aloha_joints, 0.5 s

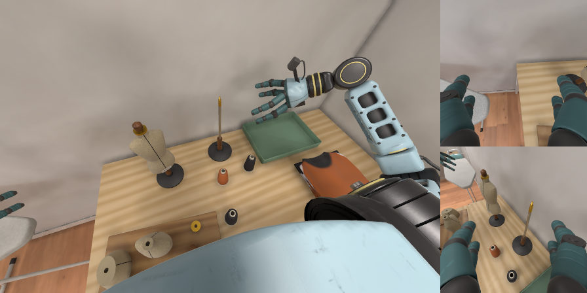R joints -7 59 26 121 107 -73 52, 446 -266 426, 45 73 -51, 86 -52 1, 112, tips 19 -66 131, 19 66 131, -19 66 131, -19 -66 131. L joints -19 30 59 122 67 -84 65, 391 517 342, 77 -5 -64, -7 -100 0, 112, tips 19 73 127, 19 -73 127, -19 -72 128, -19 71 128. Torso joints 800. Base. Head -19 55. Camera 120 -23 729, 54 -18 -82, -32 -95 0
[-0.339, 0.519, 1.023, 2.123, 1.166, -1.460, 1.132, 1.00, 0.019, 0.073, 0.127, 0.019, -0.073, 0.127, -0.019, -0.072, 0.128, -0.019, 0.071, 0.128, -0.117, 1.035, 0.459, 2.106, 1.875, -1.266, 0.902, 1.00, 0.019, -0.066, 0.131, 0.019, 0.066, 0.131, -0.019, 0.066, 0.131, -0.019, -0.066, 0.131, 0.800, 0.000, 0.000, 0.000, -0.326, 0.959]

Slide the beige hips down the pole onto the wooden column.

[-0.455, 0.395, 1.116, 1.891, 1.542, -1.621, 0.446, 1.00, 0.019, 0.073, 0.127, 0.019, -0.074, 0.126, -0.019, -0.073, 0.127, -0.019, 0.074, 0.127, -0.324, 1.045, 0.779, 2.255, 1.559, -1.389, 1.377, 1.00, 0.019, -0.066, 0.131, 0.019, 0.066, 0.131, -0.019, 0.066, 0.131, -0.019, -0.066, 0.131, 0.800, 0.000, 0.000, 0.000, -0.326, 0.959]
